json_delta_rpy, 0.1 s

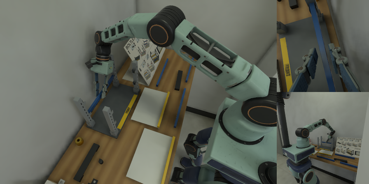R 656 70 923, -7 49 -87, 99 14 -1, 28. Base. Camera 216 395 1564, 33 -53 -79, -87 -50 -3

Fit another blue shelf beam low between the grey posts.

{"arm": {"position": {"x": -1.4, "y": -1.1, "z": 10.6}}}
